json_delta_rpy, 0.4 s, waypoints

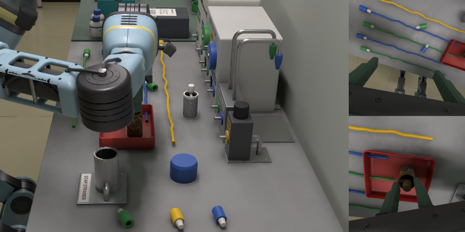R 431 -158 91, 1 0 -100, 26 -97 0, 29. L 419 149 275, -1 1 -100, 0 -100 -1, 110. Camera 296 -1369 721, 17 86 -48, 98 -17 3

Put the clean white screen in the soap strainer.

{"right": {"position": {"x": 1.1, "y": 1.0, "z": 12.7}, "rotation": {"roll": 0.1, "pitch": 0.1, "yaw": -0.1}, "grip": 0.27}, "left": {"position": {"x": 0.0, "y": -0.1, "z": 0.1}}}
